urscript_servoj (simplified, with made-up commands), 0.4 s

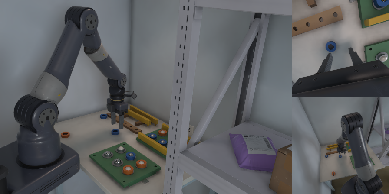R joints 4 41 97 -1 41 15, 479 -31 868, 1 -1 -100, -31 -95 1, 52. Torso joints 515. Base. Camera -501 -753 1481, 81 47 -36, 52 -85 5
servoj([0.0685, 0.7188, 1.6975, -0.0180, 0.7175, 0.2608])
rq_move(135)
set_torso([0.515])
set_base([0.000, 0.000, 0.0000])

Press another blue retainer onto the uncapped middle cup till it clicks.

servoj([0.0030, 0.8023, 1.6230, -0.0120, 0.7064, 0.3211])
